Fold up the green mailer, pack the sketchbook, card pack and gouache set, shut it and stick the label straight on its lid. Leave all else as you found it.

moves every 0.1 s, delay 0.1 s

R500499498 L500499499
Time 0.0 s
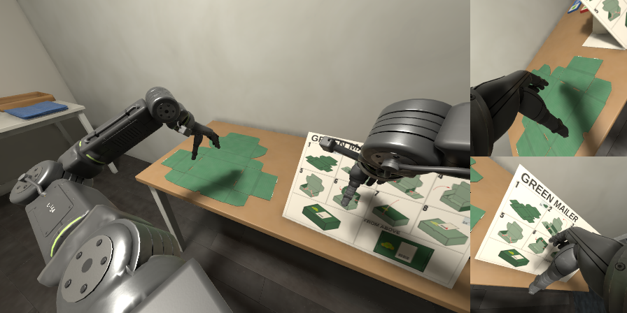C536 R568567310500600500571500570081t513490603i518589604m503590605r489590602l476588586e585503228 L477574359500600500429500430081t513510603i518411604m503410605r489410602l476412586e403564308 E546536

E490502
E466508
L500499498 E432516
R500500499 E400524
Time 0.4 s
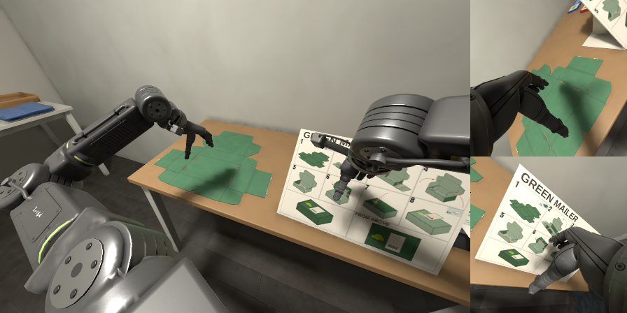C537 R561566315500600500566500575081t513490603i518589604m503590605r489590602l476588586e585502234 L467574357500600500434500425081t513510603i518411604m503410605r489410602l476412586e397563301 E541537

E379529
E374530
E387527
E416520
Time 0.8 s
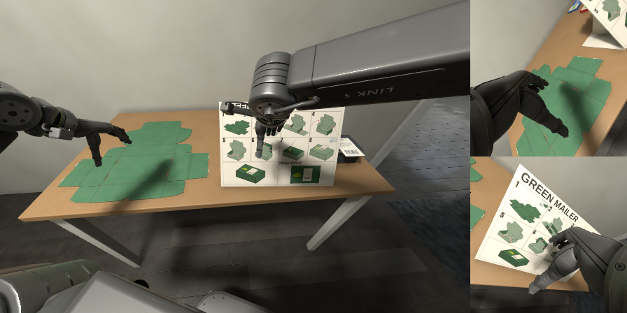C544 R513564334500600500522500597081t513490603i518589604m503590605r489590602l476588586e572500274 L410571326500600500478500403081t513510603i518411604m503410605r489410602l476412586e375561243 E513544

hold
hold
R501499499
hold
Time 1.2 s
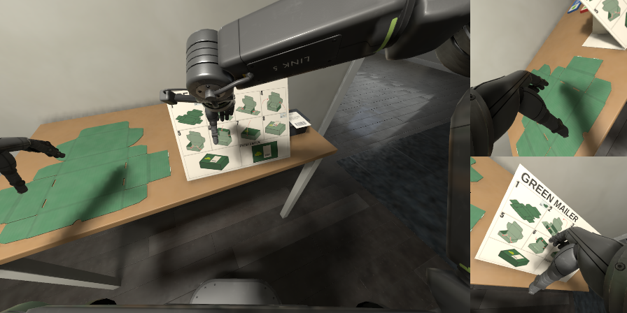C547 R489563334500600500500500600081t513490603i518589604m503590605r489590602l476588586e560499289 L390570304500600500500500400081t513510603i518411604m503410605r489410602l476412586e375560216 E500547

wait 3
R501499499 L501498499
R501496499e499497500 L501495499e500496500
R501490499e499491500 L501490499e500491500
R501484499e499485500 L501484499e500484500
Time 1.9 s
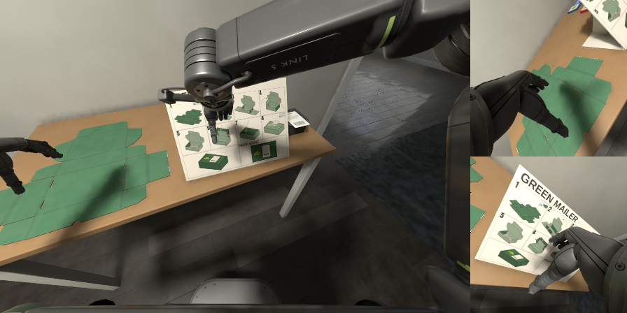C547 R489562334500600500500500600081t513490603i518589604m503590605r489590602l476588586e560499289 L390570304500600500500500400081t513510603i518411604m503410605r489410602l476412586e375560215 E500547

R501478499e499480501 L501478499e500480500
R501473499e500476500 L501473499e500476501
R501468499e500473499 L501468499e499473503
R501469499e500473499 L501469499e499473502
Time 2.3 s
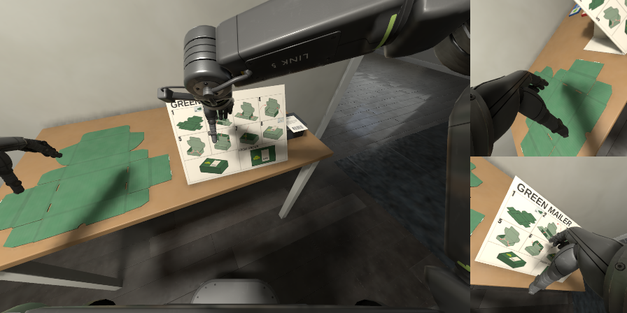C547 R489562334500600500500500600081t513490603i518589604m503590605r489590602l476588586e560500289 L390569304500600500500500400081t513510603i518411604m503410605r489410602l476412586e375560216 E500547

R501471499e500474500 L501471499e500474501
R501474498e499475501 L501473499e500474500
R501474499e499474501 L501473499e500474500
R501473499e499474500 L501473499e500473500
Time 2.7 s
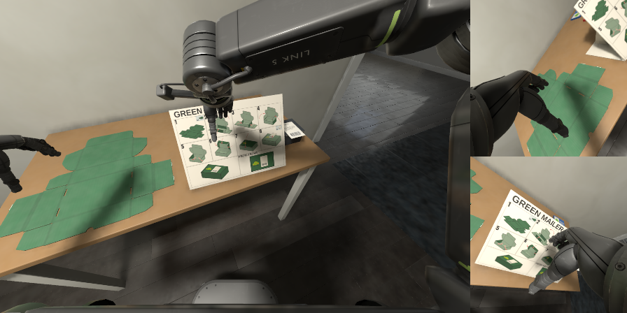C547 R489561334500600500500500600081t513490603i518589604m503590605r489590602l476588586e560499289 L390568304500600500500500400081t513510603i518411604m503410605r489410602l476412586e375560216 E500547

R501473499e499474500 L501474499e500474500
R501474498e499475501 L501475499e500475500
R501474498e499474501 L501474499e500474500
R501473499e499474501 L501472499e500473500
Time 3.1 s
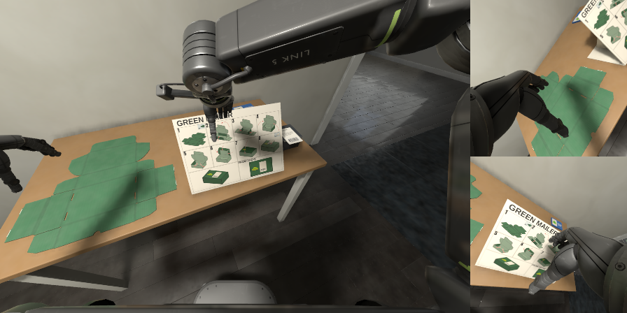C547 R489561334500600500500500600081t513490603i518589604m503590605r489590602l476588586e560499289 L390569304500600500500500400081t513510603i518411604m503410605r489410602l476412586e375560216 E500547

R502472499e499473500 L501471499e500472500
R502473499e499474501 L501473499e500474500
R501472499e499473500 L501472498e500473500
R501473499e499474501 L501472498e500473500
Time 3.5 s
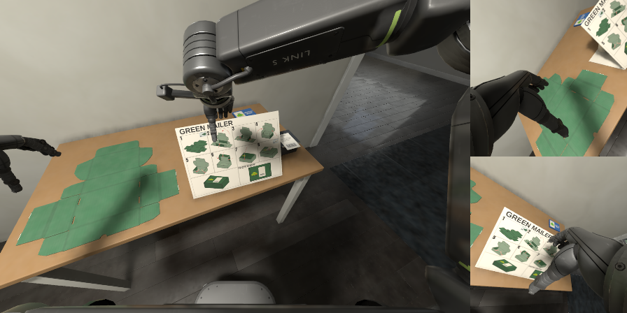C547 R489561334500600500500500600081t513490603i518589604m503590605r489590602l476588586e560499289 L390569304500600500500500400081t513510603i518411604m503410605r489410602l476412586e375560216 E500547

R501473499e499474501 L501472499e500473500
R501473499e499474501 L502473499e500474501
R501473499e499474500 L502472499e500473501
R501474499e499475500 L502474499e500475500
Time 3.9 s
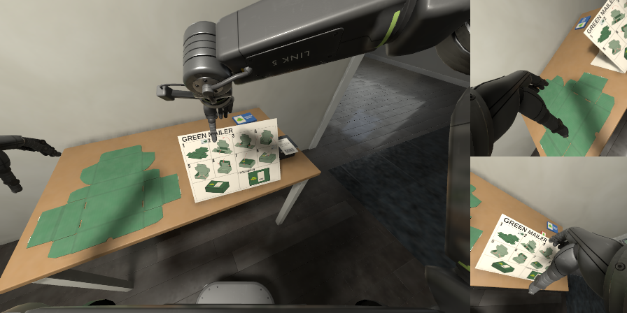C547 R489561334500600500500500600081t513490603i518589604m503590605r489590602l476588586e560499289 L390569304500600500500500400081t513510603i518411604m503410605r489410602l476412586e375560216 E500547

R501475498e499475500 L501474499e500475500
R501476498e499475501 L501476499e500476500
R501478499e499475502 L501478499e501475498
R502483499e499480502 L501483498e501479497
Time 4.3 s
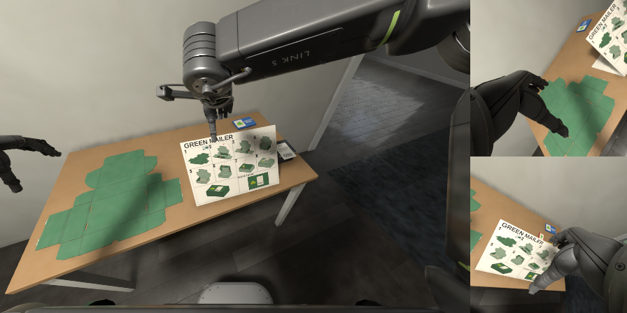C547 R489561334500600500500500600081t513490603i518589604m503590605r489590602l476588586e560499289 L390569304500600500500500400081t513510603i518411604m503410605r489410602l476412586e375560216 E500547

R502490499e499488502 Le501486498
L501495499
hold
hold
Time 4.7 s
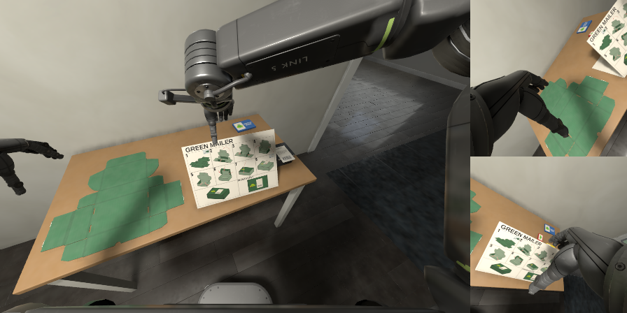C547 R489563334500600500500500600081t513490603i518589604m503590605r489590602l476588586e560499290 L390571304500600500500500400081t513510603i518411604m503410605r489410602l476412586e375560215 E500547

hold
hold
hold
B501505503
B503512507
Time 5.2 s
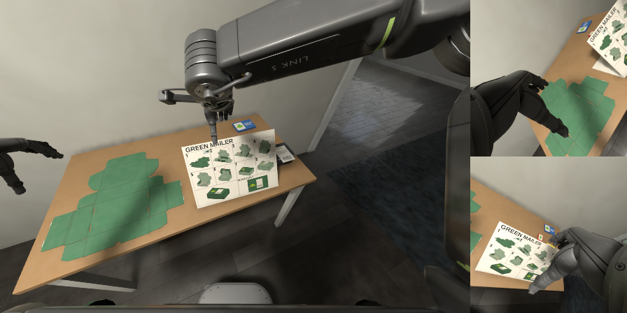C547 R489563334500600500500500600081t513490603i518589604m503590605r489590602l476588586e560499289 L390570304500600500500500400081t513510603i518411604m503410605r489410602l476412586e375559215 E500547

B505520512
B506528517
B508536521
B509542524
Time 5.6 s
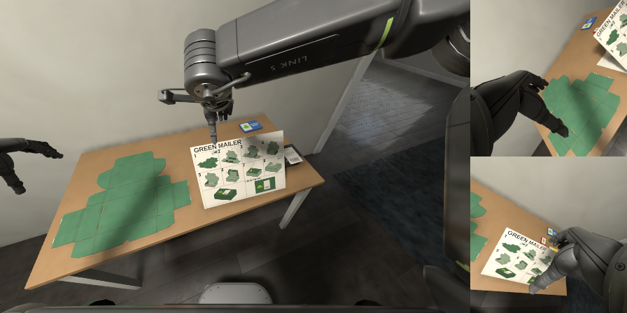C547 R488563335500600500500500600081t513490603i518589604m503590605r489590602l476588586e558499290 L389570304500600500500500400081t513510603i518411604m503410605r489410602l476412586e374559215 E500547

B510547528
B511552531
B512556533
B512558534
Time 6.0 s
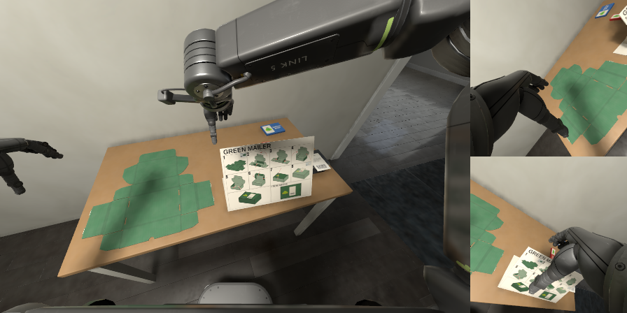C547 R488563334500600500500500600081t513490603i518589604m503590605r489590602l476588586e559499289 L390570304500600500500500400081t513510603i518411604m503410605r489410602l476412586e374560215 E500547

B512559535
B512559535
B512558534
B512556532
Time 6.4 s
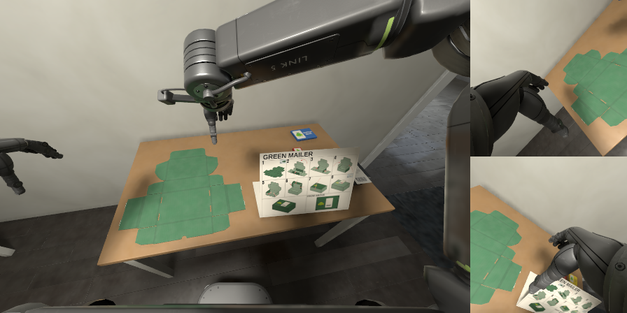C547 R489563334500600500500500600081t513490603i518589604m503590605r489590602l476588586e560499289 L390570304500600500500500400081t513510603i518411604m503410605r489410602l476412586e375559215 E500547

B511552530
B510548528
B509542525
B508536521
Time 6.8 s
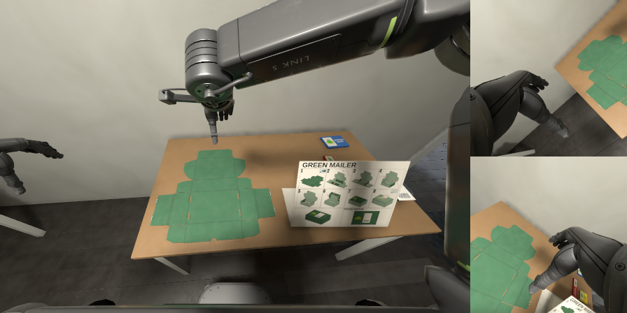C547 R489563334500600500500500600081t513490603i518589604m503590605r489590602l476588586e561499289 L390570304500600500500500400081t513510603i518411604m503410605r489410602l476412586e376559215 E500547

B506528517
B505521513
B503513508
hold
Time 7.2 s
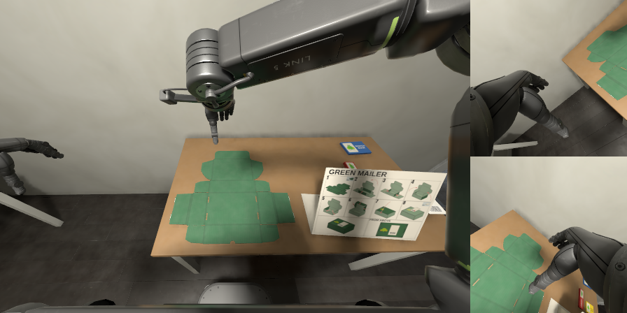C547 R490563334500600500500500600081t513490603i518589604m503590605r489590602l476588586e562499289 L391570304500600500500500400081t513510603i518411604m503410605r489410602l476412586e376559215 E500547

hold
hold
hold
hold
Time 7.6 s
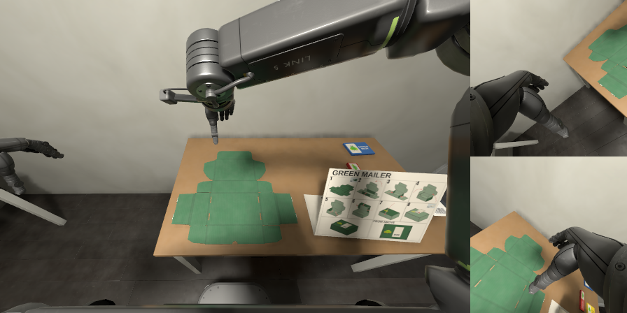C547 R489563334500600500500500600081t513490603i518589604m503590605r489590602l476588586e560499289 L390570304500600500500500400081t513510603i518411604m503410605r489410602l476412586e374559215 E500547

hold
L500500499
L503502500
L504507502500501500500
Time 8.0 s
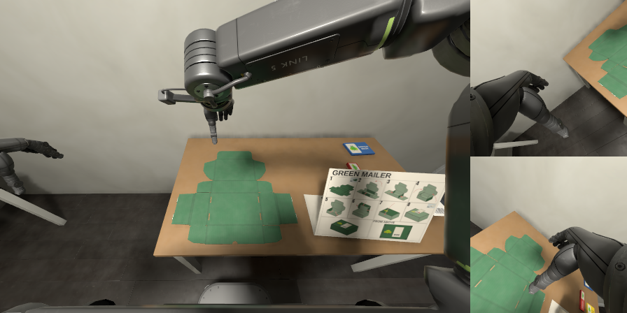C547 R489563334500600500500500600081t513490603i518589604m503590605r489590602l476588586e560499289 L390570304500600500500500400081t513510603i518411604m503410605r489410602l476412586e375559215 E500547

L504514505500502500500e500506503
L504521508500503500500e500510504
L506528511500504499500e500513505
L509535512500505499500e501514506
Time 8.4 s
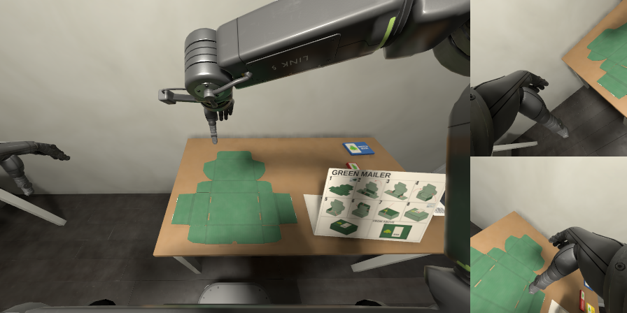C547 R489563334500600500500500600081t513490603i518589604m503590605r489590602l476588586e560499289 L390575306500600499498500400081t513510603i518411604m503410605r489410602l476412586e375561216 E500547

L514541513500506499500e501515507
L519546514501507500500e502517509
L524550514501509500500e502519509
L529553514501511499500e502519511
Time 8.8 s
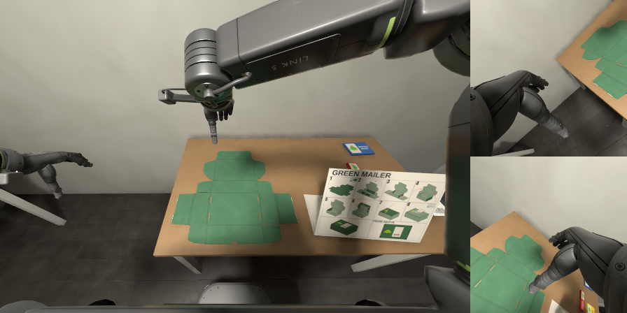C547 R489563334500600500500500600081t513490603i518589604m503590605r489590602l476588586e560499289 L394588311501600499492499400081t513510603i518411604m503410605r489410602l476412586e375566218 E500547

L535556512502513499500e503520512
L540557509502514499500e504522513
L546556506503516499500e505523513
L552554502503517499500e505522514
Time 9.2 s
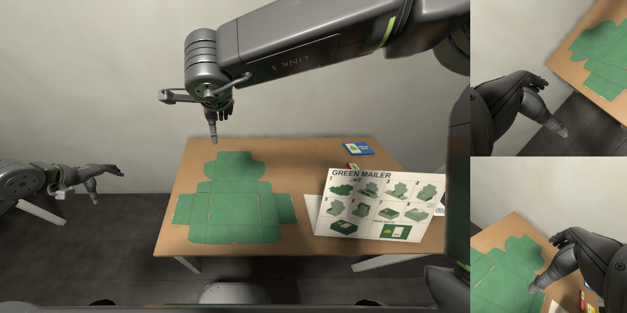C547 R489563334500600500500500600081t513490603i518589604m503590605r489590602l476588586e560499289 L405607315502600500478500402081t513510603i518411604m503410605r489410602l476412586e376572222 E500547

L556552499504519499500e505520515
L558549494504519498500
L558544490505520498500e506517515
L556539486505520498500e505515514
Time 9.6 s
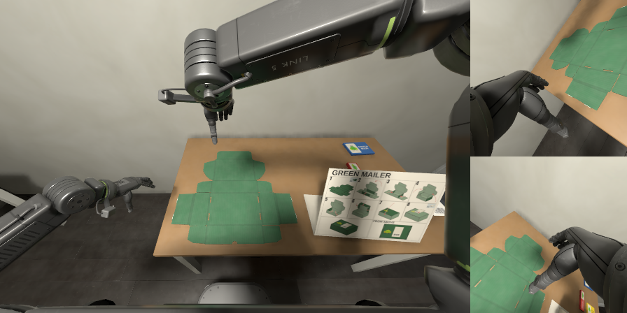C547 R489563334500600500500500600081t513490603i518589604m503590605r489590602l476588586e560499289 L422626316503600502458503409081t513510603i518411604m503410605r489410602l476412586e378579228 E500547

L554534483505519497500e505513514
L550530481504518497500e504510514
L546525480504517497500e504508513
L540521480503515498500e503506512
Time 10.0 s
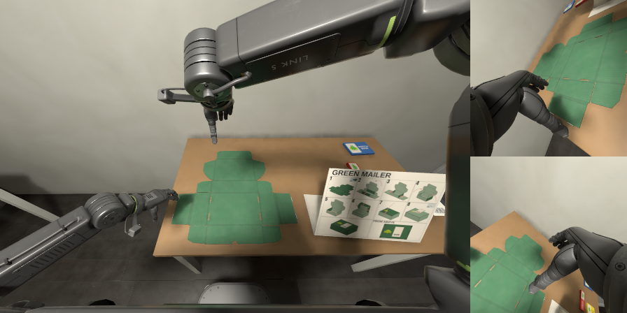C547 R489563334500600500500500600081t513490603i518589604m503590605r489590602l476588586e560499289 L440638311506600506439508421081t513510603i518411604m503410605r489410602l476412586e379584232 E500547

L533516481503513498500e502504510
L526512483502510498500e502503508
L519508487502508498500e501502506
L513505491e501501504
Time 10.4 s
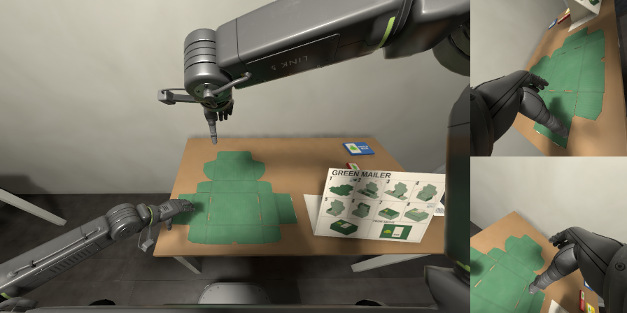C547 R489563334500600500500500600081t513490603i518589604m503590605r489590602l476588586e560499289 L452645306509599509427512432081t513510603i518411604m503410605r489410602l476412586e380586236 E500547

L507502495e500500503
L504500497500501499500e500500502
L502500498
hold
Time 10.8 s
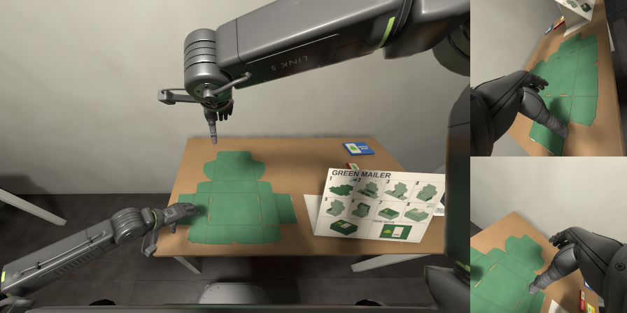C547 R489563334500600500500500600081t513490603i518589604m503590605r489590602l476588586e560499289 L455646303510599509425514435081t513510603i518411604m503410605r489410602l476412586e380586237 E500547

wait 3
L501499499
L501498498
hold
hold
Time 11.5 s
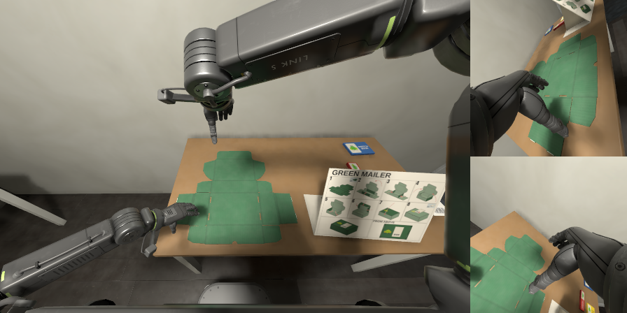C547 R489563334500600500500500600081t513490603i518589604m503590605r489590602l476588586e560499289 L456646303511599509425514436081t513510603i518411604m503410605r489410602l476412586e380586237 E500547

hold
hold
R500502497498501502500
R496508492493502507500
R490517483484505515500e508512511
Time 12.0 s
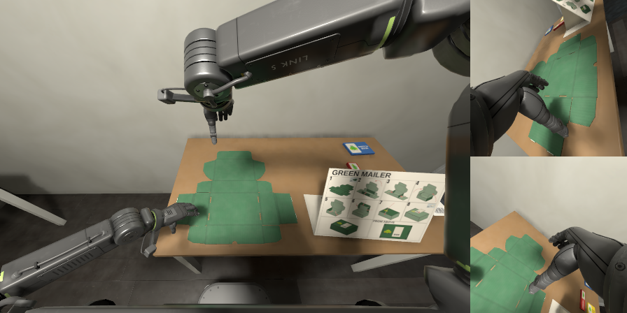C547 R488563334499600498501502600081t513490603i518589604m503590605r489590602l476588586e560499289 L456646303511599509425514436081t513510603i518411604m503410605r489410602l476412586e380586237 E500547

R482524473474509524500e513520516
R474527463463515533500e518529521
R467523455453522540500e523540525
R463512453442530546500e529551527
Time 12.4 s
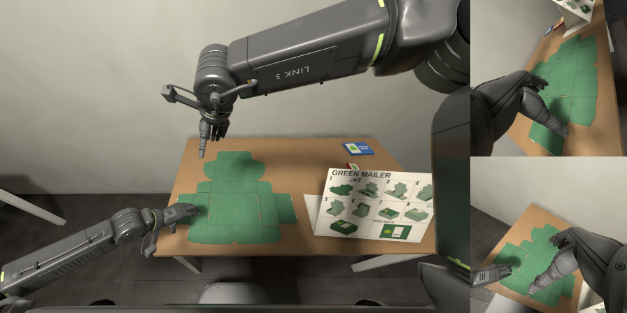C547 R480571324469590470507534594081t513490603i518589604m503590605r489590602l476588586e563505294 L456646303511599509425514436081t513510603i518411604m503410605r489410602l476412586e380586237 E500547

R462497459431538549500e533560526
R467482475421547550500e537569522
R478473500412554548500e539576516
R495475529404560543500e541581508
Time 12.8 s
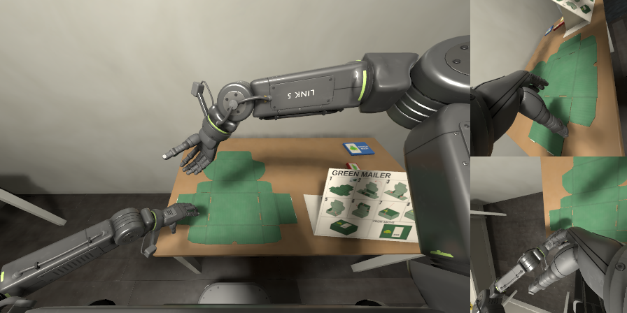C547 R465568310415519452501594535081t513490603i518589604m503590605r489590602l476588586e573522302 L456646303511599509425514436081t513510603i518411604m503410605r489410602l476412586e380586237 E500547

R515490556397563538500e544585498
R536517573392564532500e544585488
R555549577389563527500
R569581568390560522500
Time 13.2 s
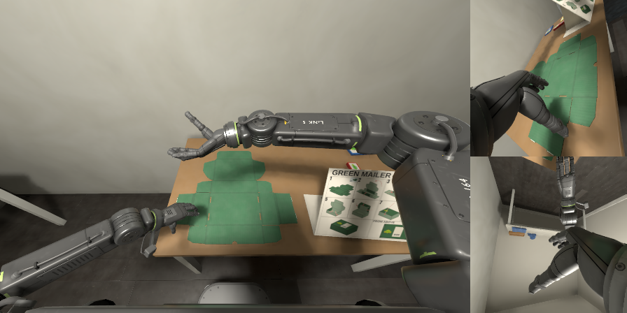C547 R469564332414468540449564443081t513490603i518589604m503590605r489590602l476588586e587549303 L456646303511599509425514436081t513510603i518411604m503410605r489410602l476412586e380586236 E500547

R577607546393557518500e536568464 L501500499
R579620518398553514500e533558460
R576621489405548510500e530548458
R568611467415542507500e527537459
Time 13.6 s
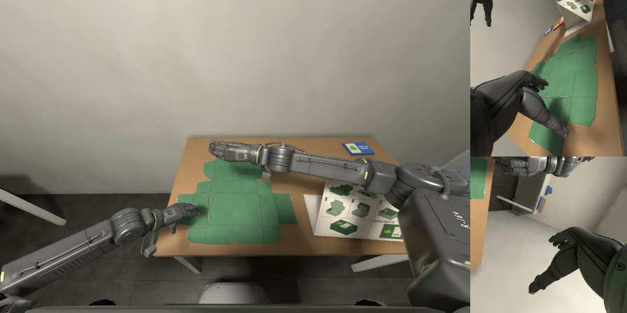C547 R496601349461544581408479467081t513490603i518589604m503590605r489590602l476588586e599572292 L455646303511599509425514436081t513510603i518411604m503410605r489410602l476412586e380586236 E500547

R557595453426536504500e522528463
R546575448438529502500e517520468
R535555451451522500500e513513475
R524537461465516500500e509508482
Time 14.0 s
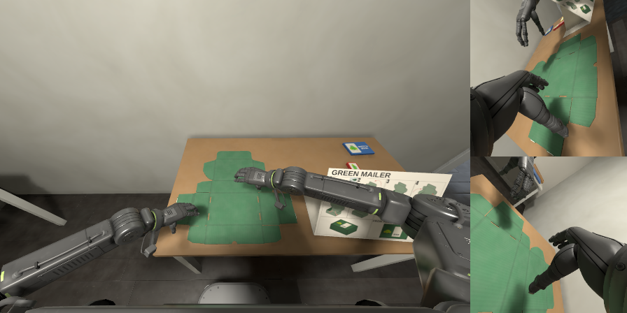C547 R515634333482593531409473530081t513490603i518589604m503590605r489590602l476588586e608583280 L455646303511599509425514436081t513510603i518411604m503410605r489410602l476412586e380586237 E500547

R514520476479509499500e505505490
R507509488e502502496
R502503495496501500500
hold
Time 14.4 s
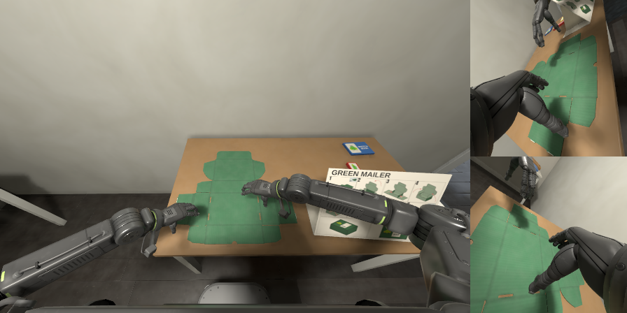C547 R520641324485598508412482545081t513490603i518589604m503590605r489590602l476588586e610585275 L455646303511599509425514436081t513510603i518411604m503410605r489410602l476412586e380586237 E500547

hold
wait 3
R500498499
hold
hold
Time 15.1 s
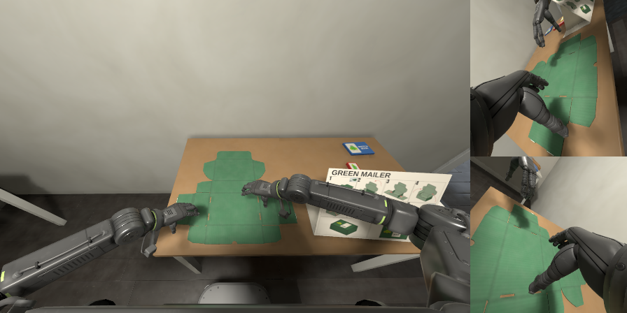C547 R520642324484598508413482545081t513490603i518589604m503590605r489590602l476588586e610585275 L455646303511599509425514436081t513510603i518411604m503410605r489410602l476412586e380586237 E500547

hold
R501500499
Rm500497500
Ri498500500m500480498r500487501l500496502
Ri496500500m501457484r500463494l502476506
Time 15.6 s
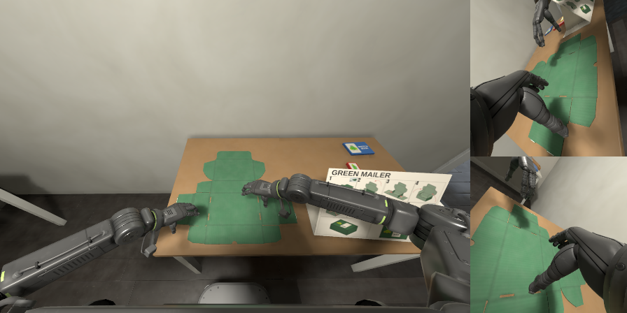C547 R520641324484598508413482545081t513490603i518589604m503588605r489590602l476588586e610585275 L455646303511599509425514436081t513510603i518411604m503410605r489410602l476412586e380586237 E500547

Ri496500500m502452463r502447471l505451493
Ri497500500m501469462r502458455l506449470
Rm501488475r502480460l504469460
hold
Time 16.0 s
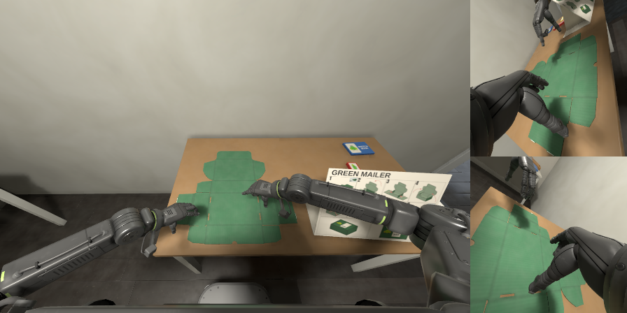C547 R520641324484598508413482545061t513490603i513589604m505538569r491534568l482534571e610585275 L455646303511599509425514436081t513510603i518411604m503410605r489410602l476412586e380586237 E500547

Rm500499496r500500494l500501488
Rr500500498l500501497
Rl501500499 Lm500503500
Rl500500499 Li498500500m500520498r500513501l500504502
Li496500500m501543484r500537494l502524506
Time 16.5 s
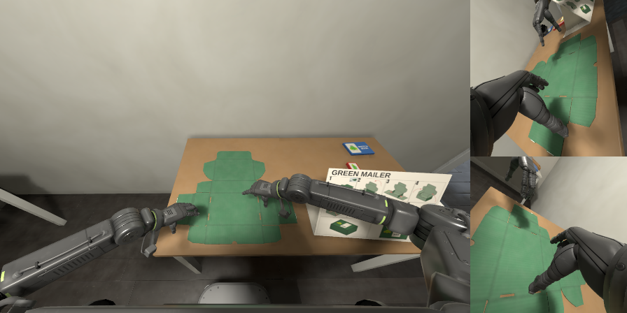C547 R520641324484598508413482545061t513489603i513589604m505537563r491534556l482532551e610585275 L455646303511599509425514436081t513510603i518411604m503411605r489410602l476412586e380586237 E500547

Li496500500m502547463r502553471l505549493
Li497500500m501531462r502542456l506551470
Lm501512475l504531460
Ll501508473
